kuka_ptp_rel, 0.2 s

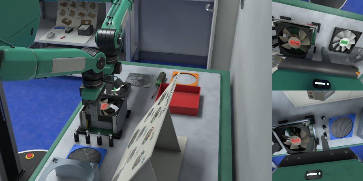R joints 100 48 -116 117 -93 70 68, 506 -221 109, 1 0 -100, 1 -100 0, 26. L joints 88 13 -100 100 86 -80 88, 504 -45 109, 0 0 -100, 0 100 0, 26. Torso joints 683. Base. Camera 860 -1146 795, -19 84 -52, 98 22 0

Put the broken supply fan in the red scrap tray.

R: PTP_REL {A1 -1.67, A2 -0.57, A3 -0.43, A4 -0.70, A5 -1.56, A6 -1.13, A7 0.42}
L: PTP_REL {A1 -1.29, A2 -0.04, A3 -0.76, A4 -0.51, A5 -1.36, A6 0.85, A7 -0.17}
